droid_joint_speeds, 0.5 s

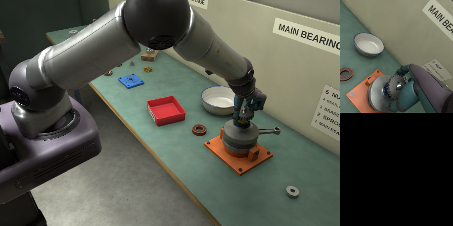R joints 64 58 51 94 -54 18 1, 587 -203 160, 0 0 -100, 99 12 0, 71, tips 15 3 124, 24 90 125, 7 89 125, -10 40 68, -22 39 59. Torso joints 812. Base. Camera -71 -602 692, 53 62 -58, 75 -66 -1

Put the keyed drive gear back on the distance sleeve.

[0.03, -0.09, 0.09, -0.02, 0.09, 0.15, -0.02, 0.26, 0.000, 0.000, 0.000, 0.000, 0.000, 0.000, 0.000, 0.000, 0.000, 0.002, -0.002, -0.005, 0.000, 0.000, 0.000, 0.000, 0.000, 0.000, 0.000]
